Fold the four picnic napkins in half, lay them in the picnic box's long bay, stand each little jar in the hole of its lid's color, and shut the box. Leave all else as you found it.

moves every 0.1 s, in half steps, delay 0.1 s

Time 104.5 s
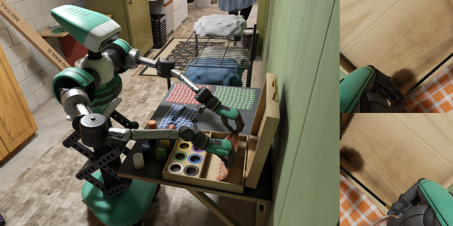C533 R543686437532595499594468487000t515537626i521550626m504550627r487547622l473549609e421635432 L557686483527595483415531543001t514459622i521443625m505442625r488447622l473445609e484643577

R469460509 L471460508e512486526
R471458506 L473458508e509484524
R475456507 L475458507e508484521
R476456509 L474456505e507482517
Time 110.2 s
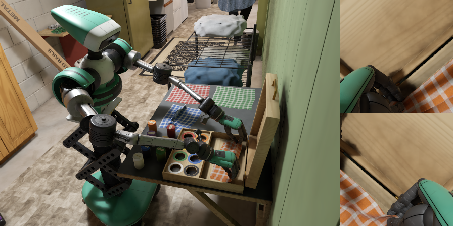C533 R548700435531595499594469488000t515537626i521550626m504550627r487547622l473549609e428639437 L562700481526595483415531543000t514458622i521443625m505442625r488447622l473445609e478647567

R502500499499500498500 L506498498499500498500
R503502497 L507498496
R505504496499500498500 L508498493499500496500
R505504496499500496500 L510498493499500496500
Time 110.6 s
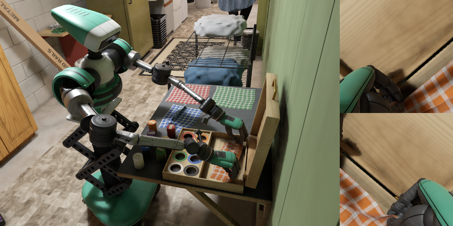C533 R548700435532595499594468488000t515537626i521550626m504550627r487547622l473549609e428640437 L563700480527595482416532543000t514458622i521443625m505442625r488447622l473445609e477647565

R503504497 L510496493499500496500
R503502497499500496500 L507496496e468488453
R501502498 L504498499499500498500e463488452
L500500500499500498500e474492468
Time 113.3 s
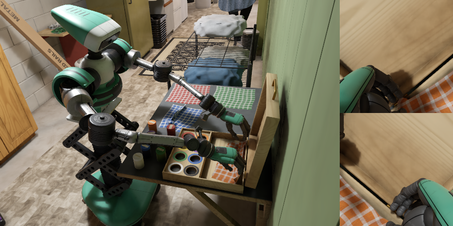C533 R550693434535593498593465488018t515530624i521564625m504563625r488564622l472566609e427638436 L564693479530593481417536543017t515469624i521437625m504437625r488437622l472434609e479643567

R479460514502500506500 L477462515504500507500
R469454523500500508500 L467458524505500509500
R463452530501500510500 L462454528505500509500
R461452532501500512500 L460452528505502509500
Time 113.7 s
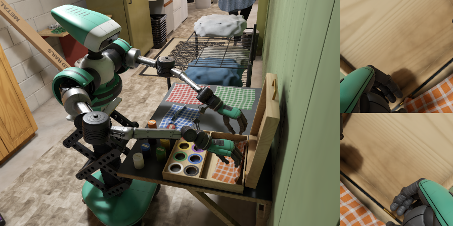C533 R545685437532595499594468488018t515530624i521564625m504563625r488564622l472566609e424633433 L559685482526595483415531543017t515469624i521437625m504437625r488437622l472434609e483640576

R461454530503498512500 L458452529505502511500
R460454528501498512500 L461454530505500511500
R467460524501500510500 L467462524505500509500
R476472519 L476474517504500507500
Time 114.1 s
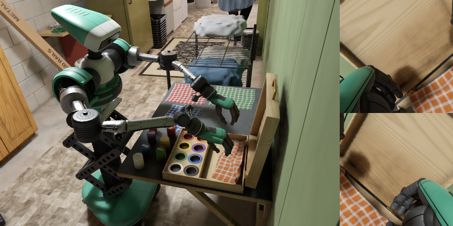C533 R537675443525597500596476488018t515530624i521564625m504563625r488564622l472566609e418628430 L551675489521597486414525544017t515469624i521437625m504437625r488437622l472434609e487636586

R488486510501500504500 L488486508
L497494503
hold
hold
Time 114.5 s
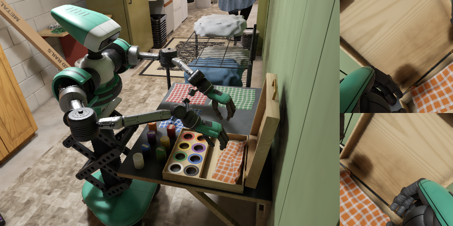C533 R534671445522598500597478487018t515530624i521564625m504563625r488564622l472566609e417626429 L548671491518598487413522545017t515469624i521437625m504437625r488437622l472434609e488634589

hold
B505499500
B513498500
B521498500
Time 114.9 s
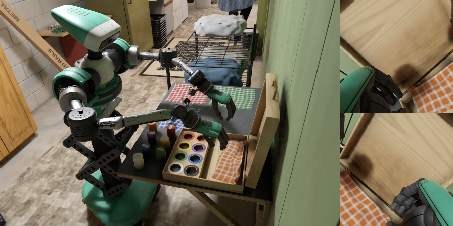C533 R534671445522598500597479487018t515530624i521564625m504563625r488564622l472566609e417627429 L548671491518598487413522545017t515469624i521437625m504437625r488437622l472434609e488634589

B525498500
B525497500
B519497500
B511499500
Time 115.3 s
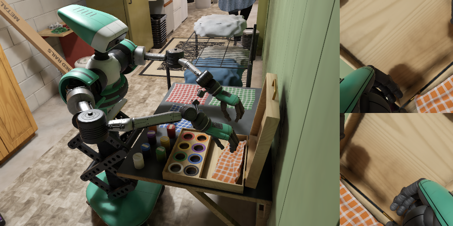C533 R544672441521598500597479487018t515530624i521564625m504563625r488564622l472566609e426627425 L558672487517598488413521545017t515469624i521437625m504437625r488437622l472434609e497634585

hold
hold
hold
hold
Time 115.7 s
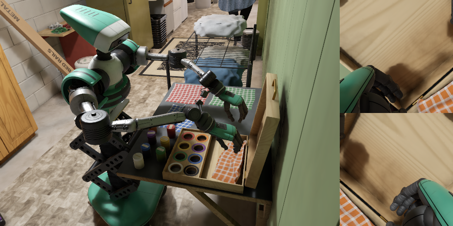C533 R546671441522598500597479487018t515530624i521564625m504563625r488564622l472566609e429626424 L559671486518598487413521545017t515469624i521437625m504437625r488437622l472434609e500634584

R501504498
R498512499 L501512498
R494524502501500502500m500501500 L503524495501500502500
R492542500501498504500 L504542493501502504500
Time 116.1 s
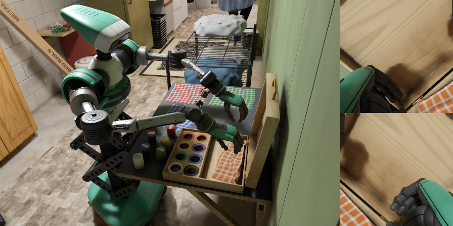C533 R546672440521598500597479487018t515530624i521564625m504563625r488564622l472566609e429627424 L560672486517598487413521545017t515469624i521437625m504437625r488437622l472434609e500635584

R491554498502498506500r500501500l500501500 L507554490504502505500
R489562497502498506500 L509562487504502505500
R489560497502498506500t500499500 L509560487501500504500
R487560498500498506500 L507560490501500504500
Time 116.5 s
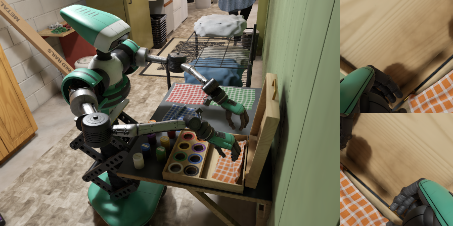C533 R544683440518598502598483488018t515530624i521564625m504564625r488565622l472566609e429630424 L561683484514598489413517546017t515469624i521437625m504437625r488437622l472434609e498639579

R489558499 L505558490503502503500
R492550500501500502500 L504550493
R494544500501500502500 L503540495e492510486
R498534501 L502536499500500500500
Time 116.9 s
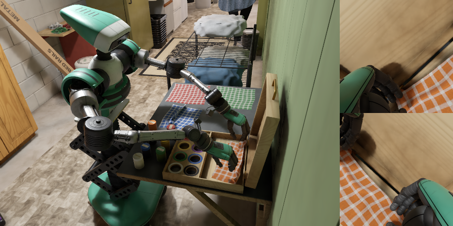C533 R542695440514599502598486489019t515529624i521564625m504564625r488565622l472567609e429634424 L563695482511599491413514547017t515469624i521437625m504437625r488437622l472434609e496644573

R498532501 L501530502
R500528500 L498528501
R500524500 L498524501
R500516500 L500522500
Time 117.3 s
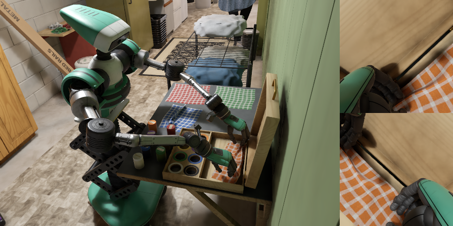C533 R541702440514599502598486489019t515529624i521564625m504564625r488565622l472567609e430636425 L563702481511599490413514547016t515469624i521437625m504439625r488437622l472434609e494646572

R502512499 L502518501m500497501
R502510499 L504512501
Lm500495502r500497501
R502504499
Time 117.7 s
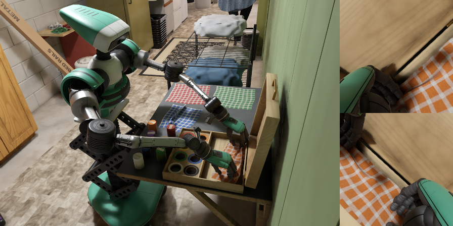C533 R541705440514599502598486489019t515529624i521564625m504564625r488565622l472567609e430638425 L562704481512599490413515547016t515469624i521437625m504440624r488439621l472434609e494647571

Lm500494502r499496501
Lm500493502r499496501
Lr499495501
Lm500492502
Rt500500501 Lr499495501
R504504499 L507508502m500492502r499494501
R505504496 Lm500492502
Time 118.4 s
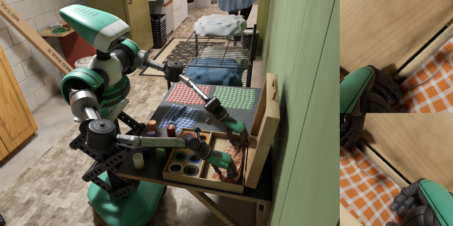C533 R541705440514599502598486489019t515530624i521564625m504564625r488565622l472567609e430638425 L562704481512599490413515547016t515469624i521437625m504439625r488438621l472434609e494648571

R505506496
Rt499500500 Lm500492502
hold
Rt499499500 Lm500492502
L506508500
L504508501m500492502
L502508501
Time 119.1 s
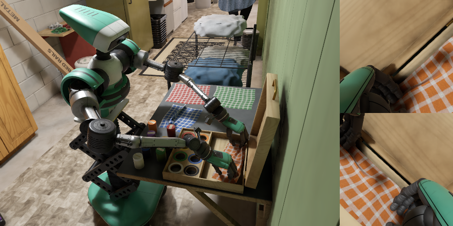C533 R541705440514599502598486489019t515529625i521564625m504564625r488565622l472567609e431638426 L562704481512599490413516547017t515469624i521437625m504438625r487437621l472434609e494648571

R502508499 L501510502m500492502
R500508500 L497510503
R498508499 L492508502r500498501
R496508499 L488506503m499496501r500501500
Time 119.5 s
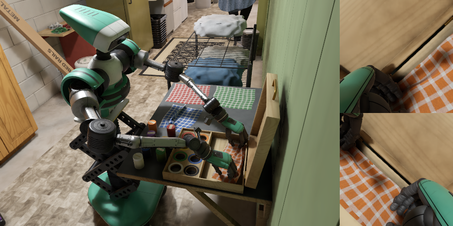C533 R541705440514599502598486489019t515530624i521564625m504564625r488565622l472567609e431638426 L561705482512599490413515547019t515469624i521437625m504433626r487433622l472434609e494648573

R494508500 L484504503m499499500r501503499
R491508498 L482504503m500502499l500501500
R491506498 L480504504t500498500i500503499m501505498r500507500l500505500
R492506500 L480504504t501494499i500505499m501505498r500506500
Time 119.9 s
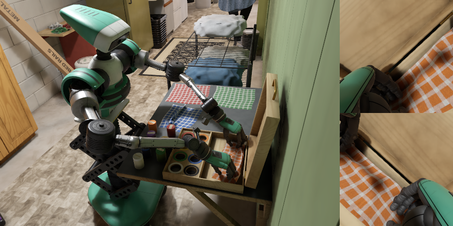C533 R540705440514599502598486489016t515532624i521564625m504564625r488565622l472567609e429638425 L558705482511599490413515547017t515467624i521437625m504432626r488435622l472435609e495648575

R490506501t499495500 L482504503501500502500t501493498m500505498
R490506501t499494501 L482502503t501497499i500503499m500503499r500502500l500502500
R489506499 L482500503t500501500i500501500r500502500
R490504501t500493501 L482500503t500504501i500499500e506496513
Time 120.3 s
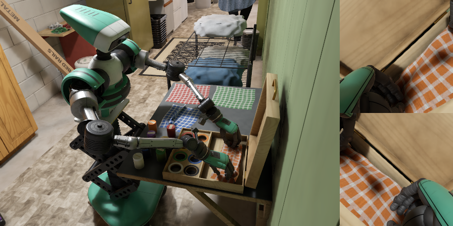C533 R539706440514599502598486489016t515532623i521564625m504564625r488565622l472567609e428638424 L554706483511599490413514547005t516460622i521442624m504437624r487441622l472440609e496649578

R490506501t500493501 L482500503t500504502m500499501e505494511
R492506500t500493501 L482500503t500504502l500501500
R491506498t500493502 L482500503t500504502i500499501
R489506499 L480502504r500501500
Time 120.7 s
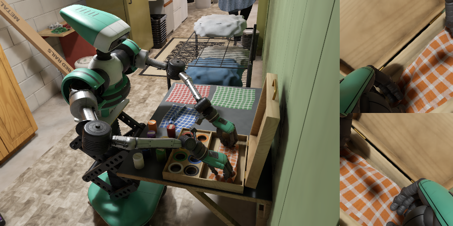C533 R537705440514599502598486489019t515530623i521564625m504564625r488565622l472567609e426638424 L550705483511599490413514547009t516463623i521441624m504436625r487443622l472440609e496649581

R490506501 L480502504m500501500l500501500
R492506500 L484504503i500501500r500501500
R494508500 L488504501r500501500l500501500
R494508500 L490504501m500501500l500501500
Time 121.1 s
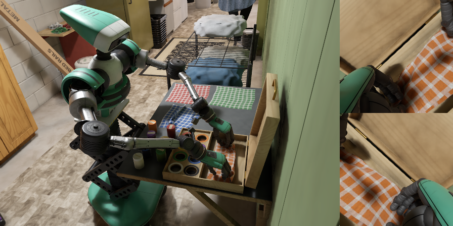C533 R535705440514599502598486489019t515529624i521564625m504564625r488565622l472567609e425637423 L547705484511599490413514547009t515463624i521440625m504437625r487444622l472442609e497649583

Lr500501500
hold
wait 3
R499500498 L501496498
R499492498 L501488498
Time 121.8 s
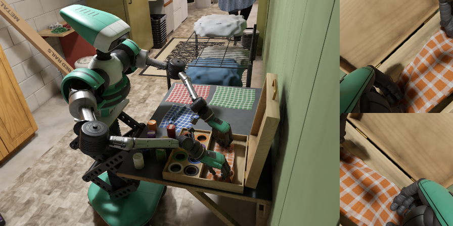C533 R535705440514599502598486489019t515530624i521564625m504564625r488565622l472567609e425637423 L546705484511599490413514547008t516462623i521441625m504438625r487445622l472442609e497649583

R502480499 L503476497
R502468499t500499500 L504468499t499504500i500497500r500494500l500493500
R501460502t500504499 L502462501i500496500m500499500l500494500
R497458505e497478497 L500458506t500503500r500493500l500494500
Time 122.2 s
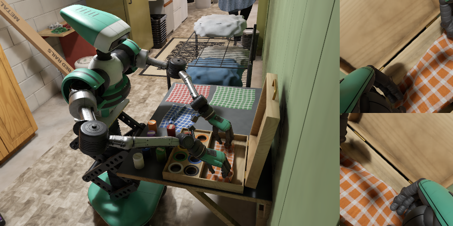C533 R535702440514599502598486489024t515524625i521564625m504564625r488565622l472567609e424636422 L546701484511599491413514547012t515466624i521440625m504438625r487443622l472441609e497648583

R493450510t500504499 L495448512
R488442516 L490442515t500501500e511470522
R485436519 L487438518
R485436519 L487438520
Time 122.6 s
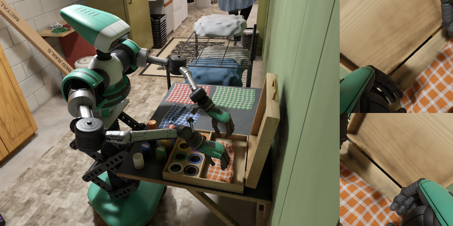C533 R534691442514599502598486489020t515529624i521564625m504564625r488565622l472567609e422632421 L545691486511599490413514547017t515469624i521437625m504437625r487437622l472435609e499643587

R485436519 L489436518
R487440518 L489438518
R487450514 L490450515
R490464509 L493464510
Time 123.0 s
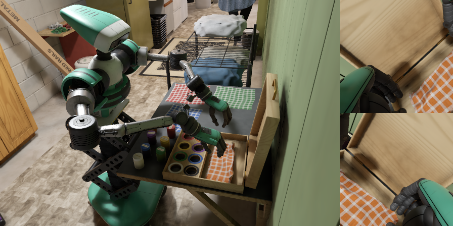C533 R531678446515599502598486489019t515529624i521564625m504564625r488565622l472567609e419628420 L543678490511599490413514547017t515469624i521437625m504437625r487437622l472435609e500638592

R495482506 L495480506
hold
hold
hold
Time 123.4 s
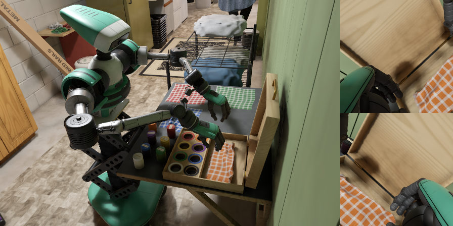C533 R529673447514599502598486489019t515529624i521564625m504564625r488565622l472567609e418627420 L541673492511599491413514547017t515469624i521437625m504437625r487437622l472435609e501636593

L500500500
R498498501
R497496503
hold
hold
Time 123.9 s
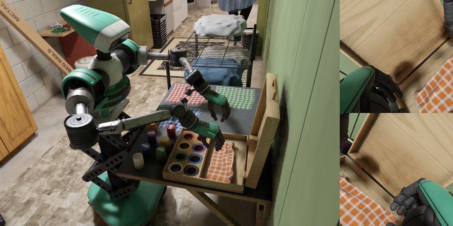C533 R529673447514599502598486489019t515529624i521564625m504564625r488565622l472567609e418627420 L542673492511599491413514547017t515469624i521437625m504437625r487437622l472435609e501636593

hold
R504518493 L505516496e499500498
R508536483501498502500 L510536493499500502500
R514556475502498501500 L516556491
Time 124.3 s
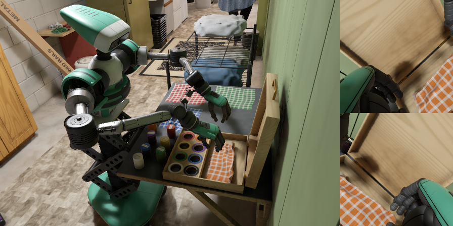C533 R530675446514599502598486489019t515529624i521564625m504564625r488565622l472567609e418627420 L542675491511599491413514547017t515469624i521437625m504437625r487437622l472435609e501636593

R517564472 L520566490499502502500
R516572470502500501500 L519570488
R516570470 L518568489500502500500
R512562476500498500500 L514564492500502500500e494522485
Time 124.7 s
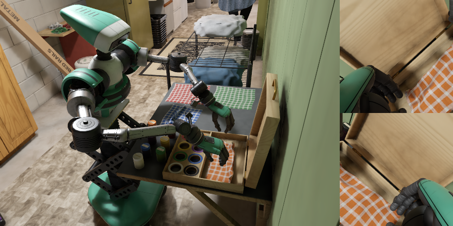C533 R533689441512599504599488490019t515529624i521564625m504564625r488565622l472567609e420631421 L546689489508599490413512548017t515469624i521437625m504437625r487437622l472435609e500642590

R508554483500498500500 L508556493e495518489
R504546493e512508505 L504546499
R501542498 L500540500
R501530502 L500532500
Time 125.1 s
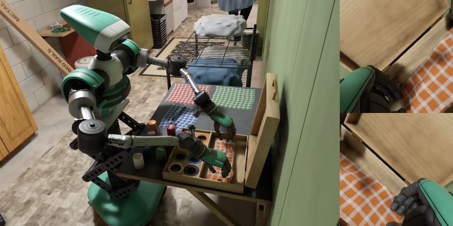C533 R535701437512599504599488491019t515529624i521564625m504564625r488565622l472567609e424635422 L548700488508599490413512549017t515469624i521437625m504437625r487437622l472435609e498646587

R499524502i500501500 L498524501t500501500r500499500l501499500
R500516500 L500516500
R499512498t500498500i500503500m500503500r500502500l500503500 L501512502t500503500i500497500m500497500r500497500l500497500
R502506499 L502506499501500502500
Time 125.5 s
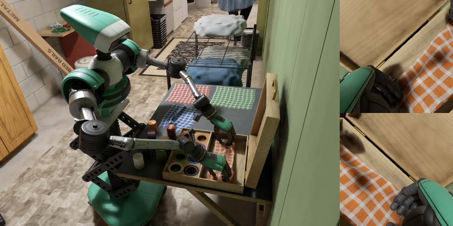C533 R535705438512599504599488491020t515529624i521565625m504564625r488565622l472567609e425636423 L548705487508599490413512548018t515470624i521437625m504437625r487436622l473434609e497649586

R504506499501500502500t500496500i500503500m500504500r500504500l500504500 L504508499t500504500i500497500m500497500l500497500
R506504498501500504500t500494500i500503500m500503500 L507506496501500504500t500507501i500497500m500497500r500497500l500496500
R508504500501500504500t500493501i500503500m500503500r500503500l500503500 L507506496t500507501m500497500l500497500
R508504500501500504500t500491501i500504500m500503500r500504500l500504500 L507506496503500503500t500510501i500495500m500495500r500495500l500496500
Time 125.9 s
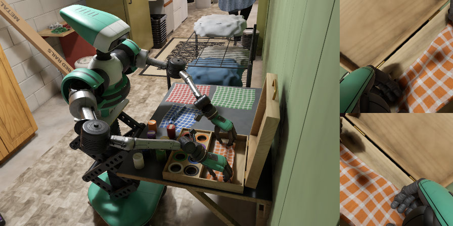C533 R535706438511599505599490491027t515527623i521568625m504569625r488569622l472571609e426636423 L549705487506599490413510549025t515473624i521433625m504433625r487432622l473430609e497649585

R506504498499500504500t500491501m500503500 L508506498i500497500m500497500r500497500
R506506498t501490500i500504500m500504500r500504500l500504500 L508506498502500501500t500511500i500495500m500495500r500495500l500495500
R506506500499500504500t501491500 L505506496501500502500i500497500m500498500r500498500l500497500
R506506498t500489500i500504500m500505500r500504500l500504500 L505506496501500504500t500512500i500494500m500495500r500495500l500495500
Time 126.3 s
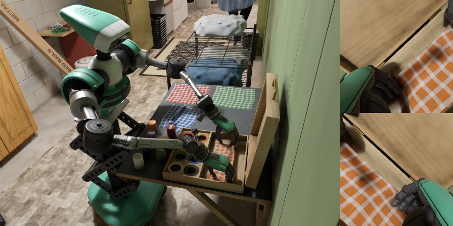C533 R537705437509600505599492491038t515520624i521573625m504573625r487573622l472575609e428636424 L550705486505600492413508549036t516479624i521428625m504428625r487427622l472425609e497648583

R506504498501500504500t500491501i500503500r500504500l500503500 L505506496i500496500m500497500r500497500l500497500
R506504498t500490500i500505500m500505500r500505500l500505500 L506506498502500501500t500512500i500494500m500494500r500494500l500494500
R506504498t500492500 L505506496m500497500r500497500l500497500
R506506500t500491500i500505500m500504500r500505500l501505500 L505506496501500502500t500512500i500494500m500494500r500494500l500495500
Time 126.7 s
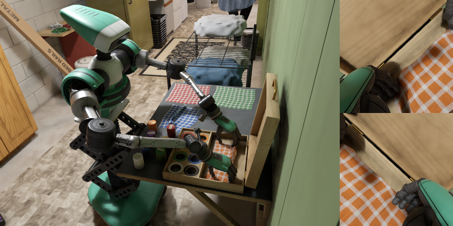C533 R538706437506600505599494491051t515511624i521578625m504578625r487578622l472580610e430636425 L551705486503600493413506549050t516487624i521423625m504422625r487422622l472420609e497648581

R506504500m500504500 L505506496t499509500i500496500m500497500r500497500
R506504498499500502500t500492500i500505500m500505500r500505500l500504500 L506506498t500510500i500493500m500494500r500494500l500496500
R506506498l500503500 L506506498t500508500i500493500l500496500
R504504499t500494500i500505500m500504500r500504500 L506506498t500509499i500492500m500495500r500495500l500495500
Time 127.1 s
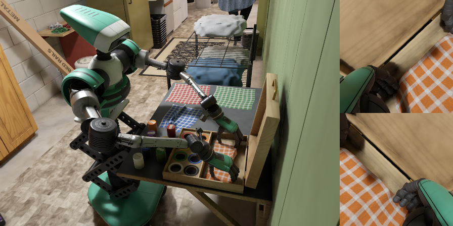C533 R540706437505600505599495491063t516504624i521583625m504583625r487584622l472586610e432637426 L553705485501600493413505549064t515496624i521416625m504417625r487416622l472415609e496648579

R504504499t500495500i500505500m500504500r500504500l500504499 L503506497502500499500t499507499i500496500m500495500r500495500l501498500
R506504498t500495500i500505500m500505500r500505500l500504499 L503504497t499506499i500497500m500495500r500495500l501497499
R506504498501500502500i500504500m500505500r500505500l500505499 L505504496500500500500t499506500i500497500m500495500r500495500l500495498
R506504498t499497499i500504500m500504500r500504500l500504499 L508504498i500497500m500496500r500496500
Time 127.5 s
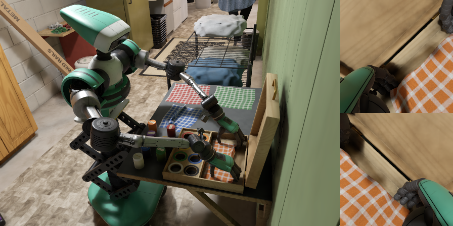C533 R541706437505600505600496491075t516499624i521589625m504588625r487589622l472591609e433637427 L554706484501600494413504549077t515503623i521410625m504411625r487410622l473410609e496648577

R506504498t499497499i500504500m500504500r500504500l500504499 L506502498500500500500i500497500m500496500r500496500l499496498
R504502499t499498500 L504502499t500501500i500497500m500497500l500498499
R504502501500500500500t498500500 L503502497500500500500t500499500l500499500
Rt498502501 Lt500498501l501501501
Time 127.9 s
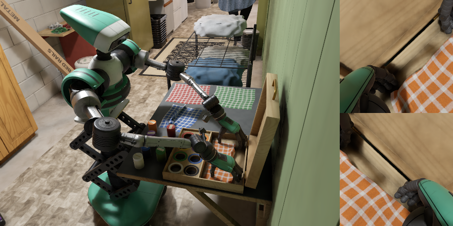C533 R542706437504600505600497491082t516495624i522593625m504593625r487593622l472593608e434637427 L555706484500600494413504549085t515507623i521406625m504406625r487406622l472405607e496648576

Rt499503501 Lt499496501l500500501
Rt499504501 Lt500495501l500499500
Rt500505501 Lt500494501
Rt500506501 Lt500494501
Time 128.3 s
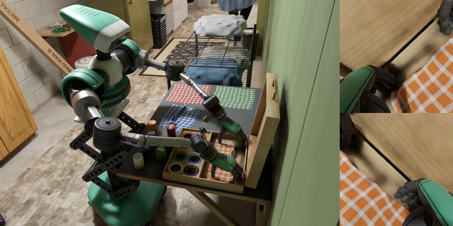C533 R542706437503600505600497491082t515496624i522593625m504593625r487593622l472593608e435637428 L555706484500600494413503549084t515505624i521406625m504406625r487406622l473405607e495648575

Rt500506501 Lt500494501
Rt500504500l500501500 Li500501500
R499496498t500503500i499497500m500499500r500496500l500498501 L502496499t500495501i500503500m500501500r500505500l500505502
R499486498t500507501i499495501m500497500r500493500l500495502 L502486499t500498500m500502500r500501500l500499500
R500468500t500503500i500499500m500498500r500499500l500499500 L500470500t500499500m500501500r500504500l500503501
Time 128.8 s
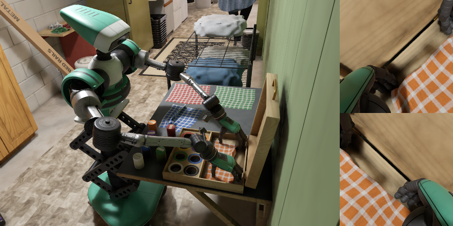C533 R542705437503600505600497491077t515500624i521591625m504593625r487591622l472593608e435637428 L555705484500600494413503549078t515500625i521408625m504406625r487408622l472406608e495648575

R499454502t500504500i500498500r500496500l500496501 L497454503t500495500i500503500m500502500r500504500l500504501
R494446508t500499499m500498500r500501500l500501500 L493446506t500497500m500504500r500502500l500503501e511472516
R491444513t500503500i500496500m500495500r500497500l500501500 L492446515t500497500i500505500m500505500r500503500l500503501
R486446525499498498500i500498500m500498500 L489446526499502498500t500497500m500505500
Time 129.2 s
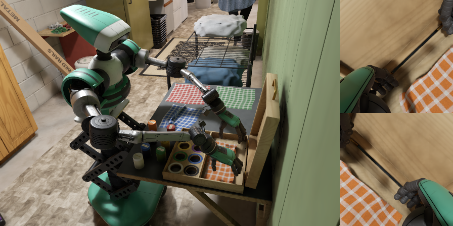C533 R541696438504600505600497491070t515504624i521589625m504590625r487588622l473587610e433634426 L554696485501600494413504549071t515497625i521411625m504410625r487411622l472409608e497644578

R481448537t500508500i500496500m500498500r500496500l500498500 L484448538i500505500m500505500r500504500l500504501
R477450544499498496500t500504500i500497500m500496500 L480450547499502498500t500497500m500504500
R477450548497498497500t500504500i500495500m500495500r500495500l500497500 L479450550499502498500t500497500i500505500m500505500r500505500l500505500
R477450548497496497500t500503500i500496500m500495500l500497500 L480450552499502496500t500497500m500504500
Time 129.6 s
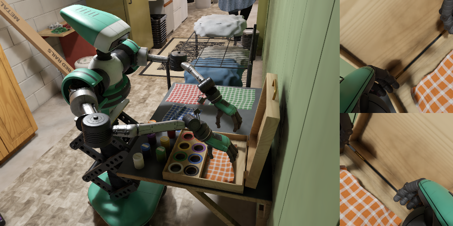C533 R537685445506600504600494492060t515509624i521584625m504585625r487585622l473586610e429630424 L551685493503600493414506550063t515494625i521416625m504416625r487415622l472413609e500640589

R477452550t500502500i500499500m500500501r500496500l500496500 L480452554501504498500t500497500i500504500m500505500r500505500l500504500
R477460557499498498500t500507500i500497500m500499500 L477462559501504498500t500497500i500503500e500480565
R475470565499498498500t500503500i500496500m500495500r500497500l499498500 L477470563t500497500i500503500m500503500r500503500l500503500
R472484577t500503500l500498500e502486501 L474484574t500496500m500502500
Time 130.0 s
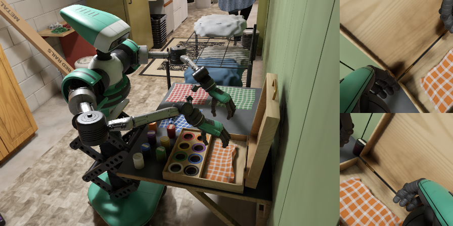C533 R533676457509600503599492494052t515514625i521581625m504583625r487580622l473582610e426626423 L546676505506600493415509552054t515490625i521421625m504421625r487420622l472418609e500637602

R471496586t500502500i500496500m500495500r500497500l500497500 L472494583t500496500i500503500m500503500r500503500l500503500
R472500589502498499500t500503500i500498500m500500499 L469502588t500496500m500502500
R472502591t500508499i500496500m500499500r500497500l500497500 L469502588498502501500t500495500i500503500m500503500r500503500l500503500
R470504590t500499500i500499500 L469504586t500499500i499500500m500501500l500502500
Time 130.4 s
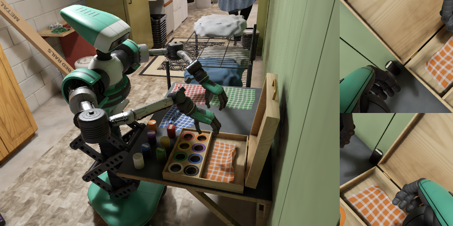C533 R527675475510599503599491495045t515517624i521576625m504578625r487577622l473579610e427625424 L540675522506600492415509552047t515486625i521424625m504424625r487423622l472421609e497636620

R470502592t500503499i500497499m500498500r500497500l500498500 L471504586t500495499i500502500m500502500r500502500l500502500e458490585
R472502591t500500501i500499500m500498500l500500499 L471504587t500498500i500502500
R472502591500498500500t500501500m500499500r500498500l500498500 L469502588t500497500i500501500r500503500l500502500
R470504592t500505500i500497500m500499500l500498500 L469504588t500494500i500503500m500502500l500502500
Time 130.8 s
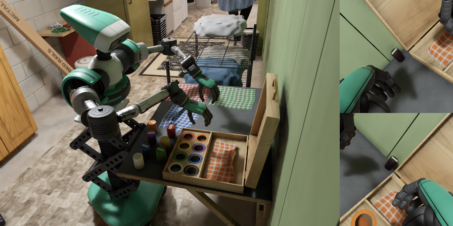C533 R521675494510599503599491495040t515520624i521574625m504576625r487574622l473577609e434624427 L534675540507599492415510552041t515482624i521426625m504426625r487425622l472423609e488635638

R470502592t500503500i500497500m500496500r500498500l500497500 L471502587t500496500i500503500m500503500r500503500l500503500
R472502589t500502500i500499500m500499500e552492541 L471502587500502500500t500496499i500502500m500501500
R472502589t500506499i500497500m500498500r500497500l500498500 L471502586t500499500i500501500m500502500r500502500
R473502585t500501500i500498500m500496500 L470502584t500498500i500501500m500501500l500501500
